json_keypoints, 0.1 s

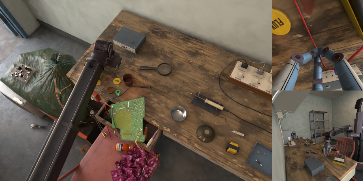R 583 906 27, 13 21 -97, -1 98 21, 0, tips 0 -6 148, 6 3 149, -6 3 150. Camera 631 169 1059, 2 47 -88, 97 -22 -10
{"arm": {"points": [567.0, 880.6, 143.2, 582.9, 896.6, 24.9, 582.6, 916.1, 29.2], "thumb": [0.0, -5.5, 148.4], "index": [6.4, 3.2, 148.8], "middle": [-6.0, 3.5, 149.7]}}

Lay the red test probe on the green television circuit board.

{"arm": {"points": [568.7, 881.7, 143.3, 585.3, 899.9, 25.4, 585.0, 919.4, 30.1], "thumb": [0.0, 5.7, 143.0], "index": [-6.8, -4.1, 141.2], "middle": [9.1, -5.4, 140.9]}}
